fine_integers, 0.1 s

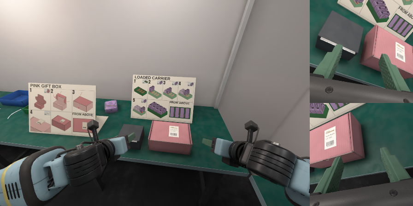R 540 -173 174, 73 22 -65, 4 -96 -27, 63. L 522 176 180, 85 -12 -51, 5 -95 31, 62. Base. Camera 203 12 568, 83 11 -55, 13 -99 0
54045,-17321,17377,-26335,1004,-11443,6251,52212,17649,17966,25151,2908,13992,6242,0,0,0

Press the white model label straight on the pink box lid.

52068,-20580,18364,-27175,-631,-13487,6967,51640,20713,18341,26779,-154,14168,7040,4,15,2
